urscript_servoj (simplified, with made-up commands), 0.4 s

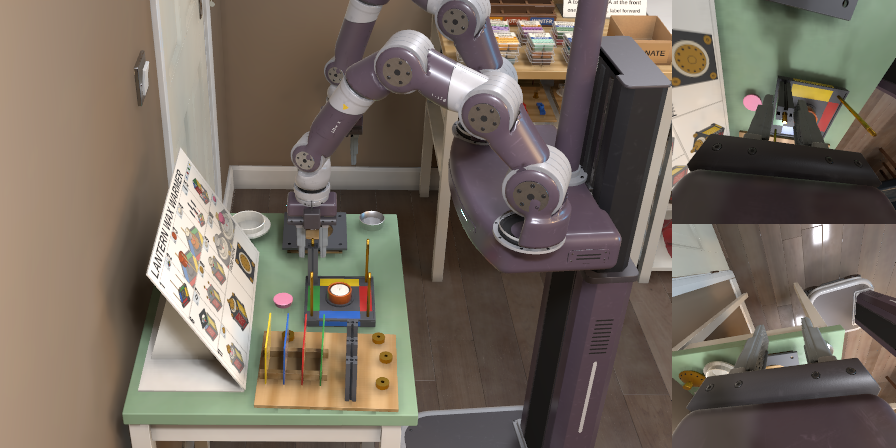R joints 29 25 25 112 0 18 -114, 346 -348 103, 0 0 -100, -100 9 0, 48. L joints -26 37 22 90 0 32 111, 438 5 100, -1 0 -100, -100 9 1, 31. Torso joints 752. Base. Camera 552 1551 1213, -9 -82 -56, -100 9 1
right: servoj([0.5078, 0.4303, 0.4446, 1.9581, 0.0029, 0.3100, -1.9925])
right: rq_move(125)
left: servoj([-0.4526, 0.6379, 0.3823, 1.5694, 0.0006, 0.5569, 1.9307])
left: rq_move(170)
set_torso([0.752])
set_base([0.000, 0.000, 0.0000])

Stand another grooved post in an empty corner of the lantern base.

right: servoj([0.5082, 0.4296, 0.4449, 1.9591, 0.0033, 0.3091, -1.9934])
left: servoj([-0.4548, 0.6099, 0.3719, 1.5793, -0.0002, 0.5855, 1.9334])
set_base([0.000, 0.000, 0.0003])
